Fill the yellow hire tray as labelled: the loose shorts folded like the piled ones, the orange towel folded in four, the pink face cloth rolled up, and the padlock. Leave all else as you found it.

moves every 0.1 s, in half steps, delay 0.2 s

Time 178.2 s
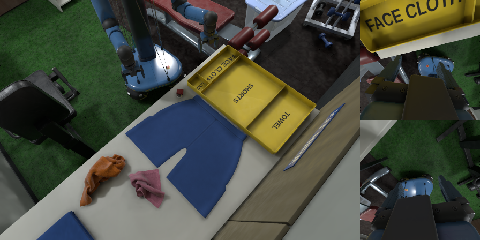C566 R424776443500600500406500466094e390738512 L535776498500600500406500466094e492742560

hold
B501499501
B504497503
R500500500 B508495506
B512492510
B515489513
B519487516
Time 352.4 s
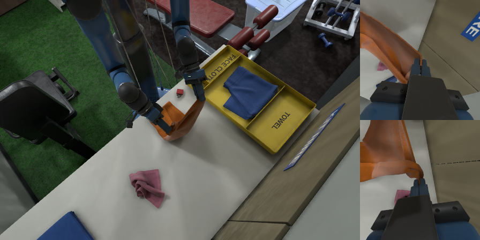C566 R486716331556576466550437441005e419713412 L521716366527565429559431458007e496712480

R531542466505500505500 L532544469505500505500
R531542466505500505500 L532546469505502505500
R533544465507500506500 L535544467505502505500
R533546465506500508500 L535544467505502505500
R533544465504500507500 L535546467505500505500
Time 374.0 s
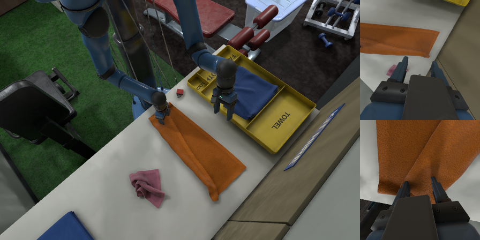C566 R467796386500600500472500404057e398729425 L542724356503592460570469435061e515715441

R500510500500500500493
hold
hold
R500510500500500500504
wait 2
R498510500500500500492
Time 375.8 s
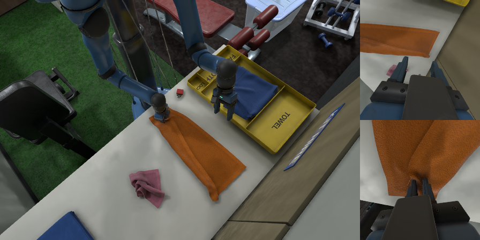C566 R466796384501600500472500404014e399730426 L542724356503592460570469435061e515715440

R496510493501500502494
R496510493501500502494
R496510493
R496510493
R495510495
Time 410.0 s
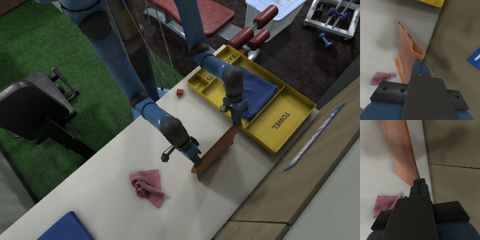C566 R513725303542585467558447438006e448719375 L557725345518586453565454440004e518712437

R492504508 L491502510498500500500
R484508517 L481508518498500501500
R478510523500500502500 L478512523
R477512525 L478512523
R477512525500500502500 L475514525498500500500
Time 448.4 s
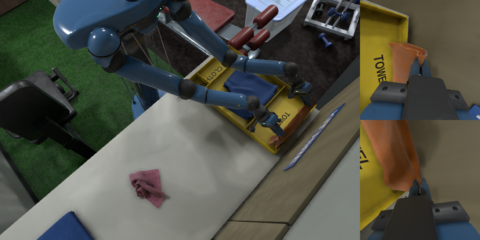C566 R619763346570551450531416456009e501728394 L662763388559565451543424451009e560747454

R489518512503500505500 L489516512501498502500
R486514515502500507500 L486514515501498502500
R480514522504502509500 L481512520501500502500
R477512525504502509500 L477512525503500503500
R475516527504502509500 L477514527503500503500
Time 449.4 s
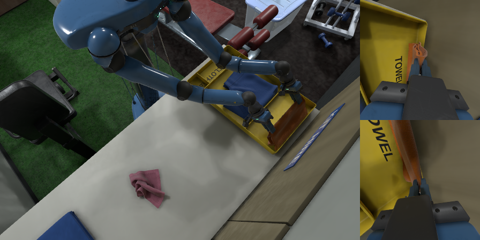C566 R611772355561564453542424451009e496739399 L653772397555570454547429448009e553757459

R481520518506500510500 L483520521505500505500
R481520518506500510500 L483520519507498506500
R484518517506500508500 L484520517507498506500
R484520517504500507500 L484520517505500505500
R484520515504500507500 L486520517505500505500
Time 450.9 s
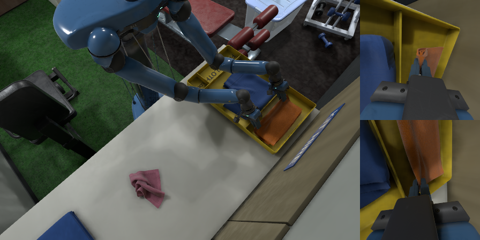C566 R599788368548580463554440441009e492747402 L641788410547580464555441440009e545766465

hold
hold
hold
R498504501 L500504502
R498508501 L498508501
R498506501 L498506501
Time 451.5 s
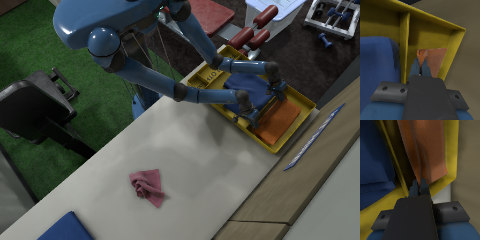C566 R598790369548580464555441441009e491748402 L640790411546581464555442440009e545766465

R498504501 L500502502502498500509
R498502500
R500500498501500502510 L502500499502500500510
R503498497501500502508 L503498497500500500507
R503496495500500500516 L505496495500500500506
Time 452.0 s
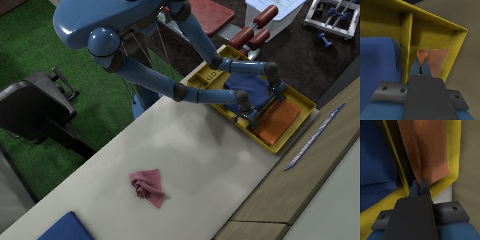C566 R598791369547580464555441441009e491748402 L640791411546582465556443440018e545767465

R503496497500500500500 L503496497
R502494499 L500494498500500500506
R498488501 L496490501
R492484506 L492484506
R487478511 L487478511
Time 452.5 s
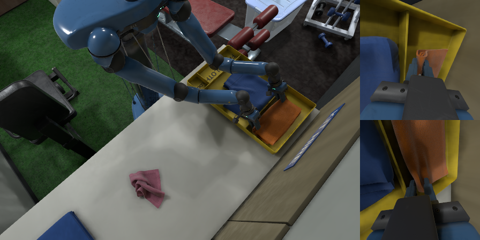C566 R598790368547580464555441441025e492747402 L641790410546582465556443440025e545766465

R482474514 L485474513
R485470511 L485470511
R488470507502500500504 L488468507500500500503
R493472504504500501500 L493470502503500503500
R498472501508498502506 L498472500505500505506
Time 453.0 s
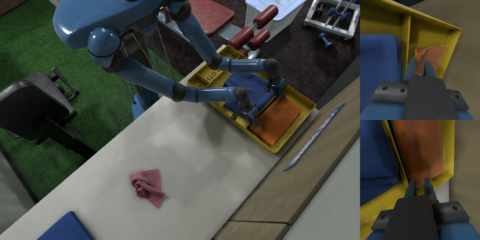C566 R595783371547581465555442440025e489751403 L637783413546581465556442440025e544767466

R498472500510498502500 L498472500504500507500
R499470498510498500500 L496472499504500507508
R498470500510498500500 L497470497502502507500
R498468500512498501505 L497468497502502507500
R499468498512498501500 L499468498504500507500
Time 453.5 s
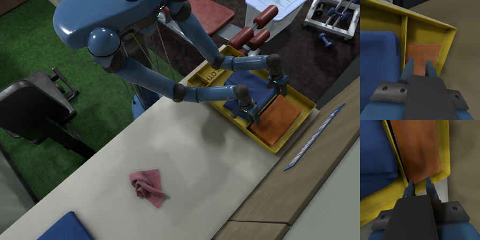C566 R594775371547584472557447437031e491748401 L636775413541585468559448438033e549762463

R499466496510498502500 L500468498504500507505
R499466494510496502500 L501466496504500507500
R501466494510496500505 L501464496504500507500
R502464492510498500500 L499464494502500507500
R502466492510498502500 L502468492502500507500
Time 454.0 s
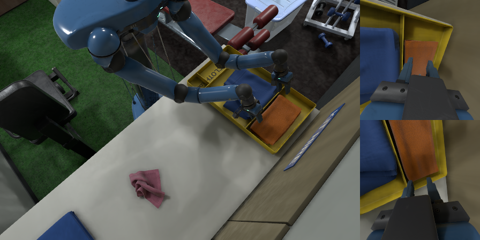C566 R594767370546587481559454434041e494743397 L636767412536589471562454436038e555755459

R501478496 L501480496
R498494500502500500500 L500492498502500500503
hold
R500498500
L500498502
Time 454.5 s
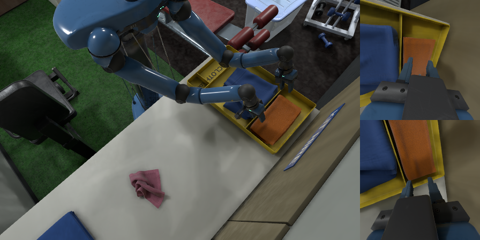C566 R594761369546588487560458432041e495740395 L637761411532591473563458435038e558751457

hold
R500500500
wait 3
R500496500 L498496500
R500486500e500488500 L500486500e500486500
R498472500e500474500 L500472500e500472500
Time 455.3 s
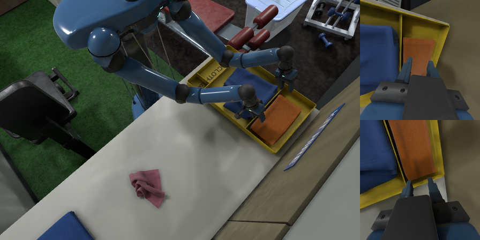C566 R594761369546588487560458432041e495739394 L637761411532591473563458435041e558751457

R498460500e500462500 L500460500e502462500
R498452501e502458500 L498450501e502456499
R500450502e502456500 L498450501e502456500
R500454500e502456500 L500454500e502456500
R500460500e500458500 L500460500e500458500
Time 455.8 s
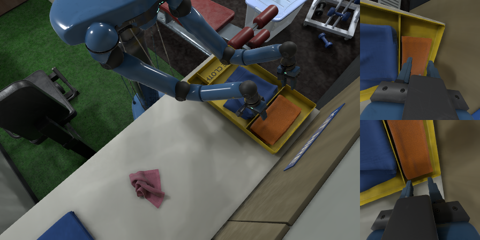C566 R594751369546588487560458432041e496729394 L637751411532591473563458435041e558741457

R500456500e500458500 L500458500e500458500
R500458500e500460500 L500458500e500458500
R498460500e500460500 L500458500e500460500
R498460500e500462500 L498460500e500460500
R500462500e500462500 L498462500e500462502
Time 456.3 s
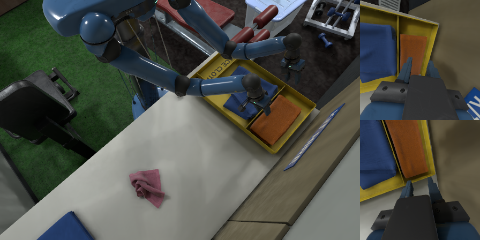C566 R594739369546588487560458432041e496718394 L637738411532591473563458435041e559730457

R500464500e500462500 L500464500e500462502
R500462502e498462500 L500462500e500460502
R500466502e498464501 L500466502e498462501
R500478500e498474501 L498478501e497472503
hold
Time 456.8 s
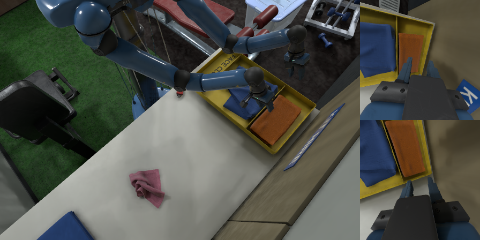C566 R594728369546588487560458432041e495707394 L637728411532591473563458435041e558719457

hold
hold
hold
L500498500
R488500497 L494498499
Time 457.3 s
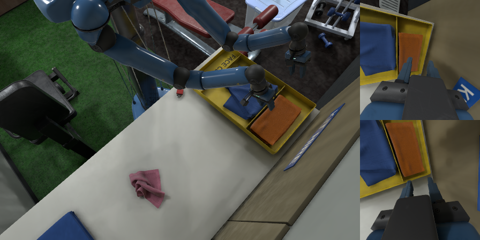C566 R594728369546588487560458432041e495706394 L637728411532591473563458435041e558718457

R463506483500500502500 L479502495500502502500
R442514469499500504500 L465506492
R433518463501500504500 L460506488498502501500
R431518463501500504500 L460504488498504501500
R432518465499500506500 L459508490
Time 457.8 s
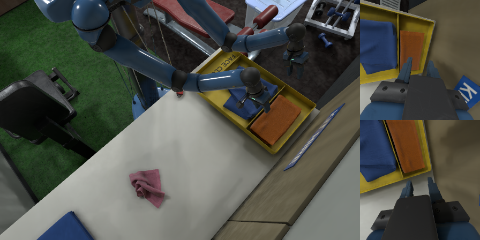C566 R584730363544589486561459432041e489714392 L631729409531591471563458435041e555721457

R436518466499500506500 L461508491500502502500
R436518466499502506500 L461508491500502502500
R436518466499502506497 L462508489500504502500
R436518466501500506500 L462510489
R436518466501500504500 L462508489500502502500
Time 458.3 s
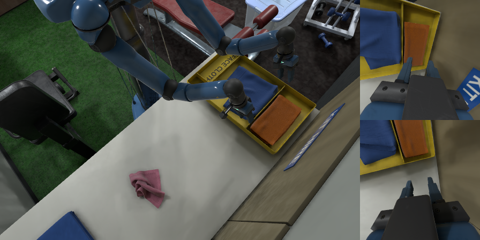C566 R566735353540591485562462432041e479724388 L620731406529591470561458433041e549726457

R436518466499500504500 L462510489500502502500
R438518468499500506500 L462510489500504502500
R440520469501502506500 L464510489
R440520469501502506500 L464510489498502501500
R440520469499500506500 L464510489498502501500
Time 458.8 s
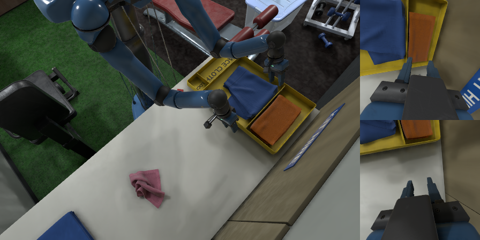C566 R550740345536592485564464432038e469731385 L610734403527591469560459432041e543731457

R440518469499500504500 L464510487500504502500
R439520471499500504500 L464512487
R441520471499500506497 L464510487500502502500
R443520472 L464512487500502502500
R443520472501502504500 L466512488500504502500
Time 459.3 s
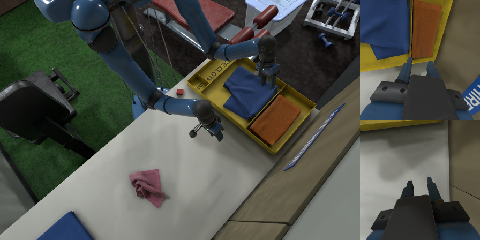C566 R533746337532593485565466432038e460736384 L601737400525591467559459431041e536735457

R443520472501502506500 L465512490500504502500
R445520472499500506500 L464512489501504502500
R444520474501500506500 L466512488503504503500
R444522474502500507500 L466514488503504503500
R444522474504500507500 L466514488501504502500
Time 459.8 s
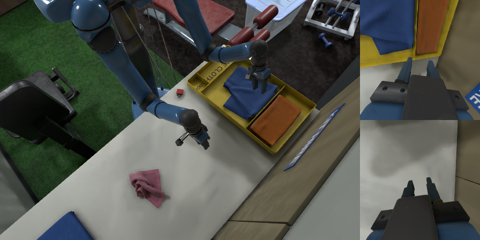C566 R516752328527595485566470431035e451740383 L590741396522592467558461428041e531738457

R444522474504500507500 L466514488501504502500
R446522477504500507500 L466514488503504503500
R446522477502500507500 L466514488503504503500
R446522477502500507500 L468514488
R446522477504500507500 L468516488501504502500
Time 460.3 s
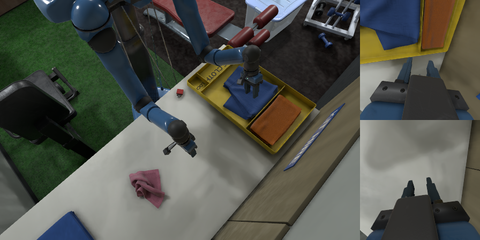C566 R503758322521597488568477430035e445742381 L581745393519593469556464425041e526740456

R448522477504500507500 L468516488503504503500
R448522477502500507500 L466516486503504503500
R450522478502500507500 L466516486504504501500
R450522478504500507500 L468516488504504501500
R448524477504502507500 L468518488501504502500
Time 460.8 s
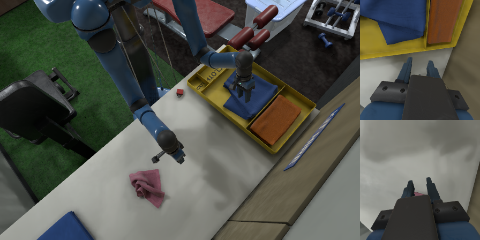C566 R488764316515598491569483430035e440743380 L573749389516594471554467423041e522741456

R450524478502502507500 L468518486501504502500
R451524480502500509500 L470518487503504503500
R451522480504500509500 L470516487503504503500
R451524480504500507500 L468518486501504502500
R451524480502500507500 L468518486501504502500
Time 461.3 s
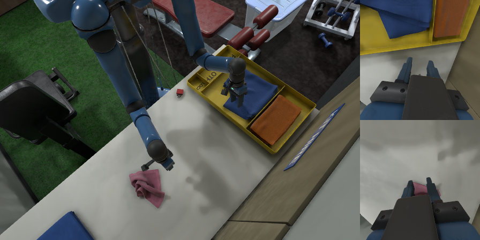C566 R473772309508600496570492429035e436743378 L563754385513595473551470420041e518742456

R451524482502500507500 L470520489503504503500
R453524482504500507500 L470520489503504503500
R455524481504500507500 L470518487502504500500
R461520484502500507500 L474516488502504500500
R477510492 L485510492
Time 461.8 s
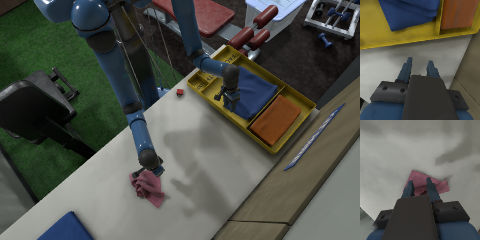C566 R461778304502600499570498429035e432743376 L555759382510596475549473417041e514743456

hold
hold
R502498500
hold
R500504500
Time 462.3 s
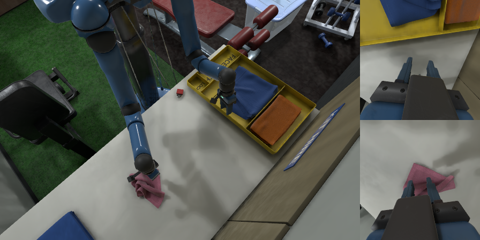C566 R457780303500600500570500429035e432743375 L553761381510596476548474416041e513744456

R498522501
R498536501
R499538504
R499534504
R499532504
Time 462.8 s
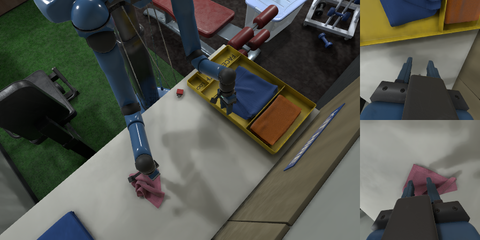C566 R457786303500600500570500429035e431743377 L553761381510596475548474416041e513744456

R498528501
R500524502
R500520500
R500518500
R500516500
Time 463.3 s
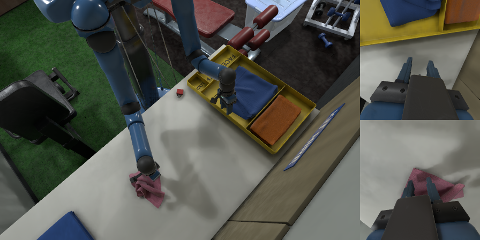C566 R457793303500600500570500429035e430744378 L553761381510596475548474416041e513744456

R500514502
R500512502
R500508500
R502508507
R511508523500502500500
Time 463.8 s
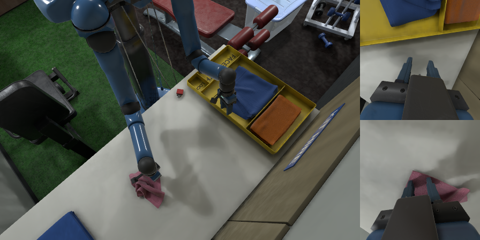C566 R457797303500600500570500429035e430744379 L553761381510596475548474416041e513744456

R519508540502504500500
R524508547502504500500
R526508547
R526508547502504499500
R526508545
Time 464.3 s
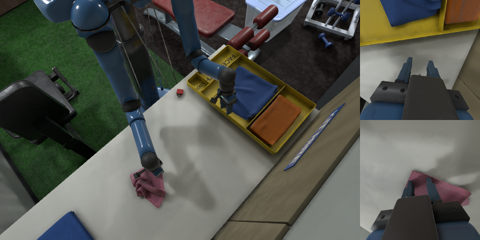C566 R461797311500600499569500427035e430747385 L553761381510596475548474416041e513744456

R527508541502504500500
R529508540502504500500
R529508540500504500500
R529508540502504500500
R529508540502504499500
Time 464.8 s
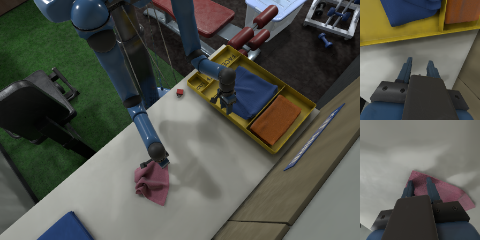C566 R468797322500600499566500425035e430749392 L553761381510596475548474416041e513744456

R530508538502504499500
R530508536502504500500
R531508532502504500500
R531508532502506499500
R531508532500508498500
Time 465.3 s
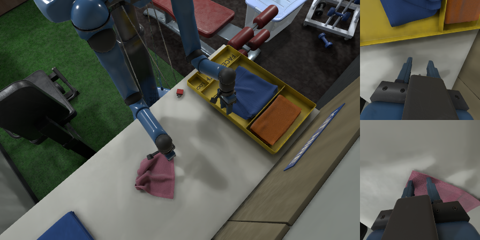C566 R477797332499600499563500422035e431749396 L553761381510596475548474416041e513744456

R532508530500510500500
R534508529502510500500
R537508525502510500500
R538508523502510499500
R538508523500510498500
